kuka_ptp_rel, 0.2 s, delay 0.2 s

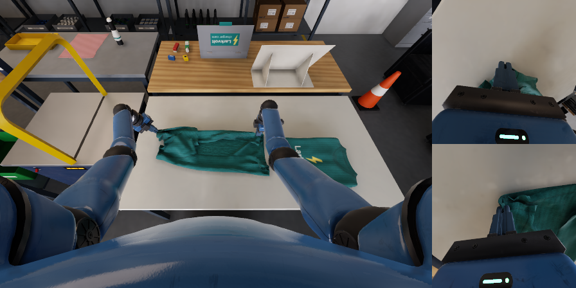R joints 4 37 46 0 -82 -93, 642 -251 33, 2 0 -100, -100 0 -2, 3. L joints 23 41 40 24 -79 -167, 650 357 55, 19 -35 -92, 60 -70 39, 3. Torso joints 736. Base. Head 0 60. Camera 97 0 846, 50 0 -87, 0 -100 0

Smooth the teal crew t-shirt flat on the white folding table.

R: PTP_REL {A1 -0.02, A2 -0.48, A3 0.60, A4 0.07, A5 0.60, A6 0.48}
R: GRIP(1.2)
L: PTP_REL {A1 -0.06, A2 0.06, A3 -1.50, A4 0.25, A5 2.05, A6 0.48}
L: GRIP(0.0)
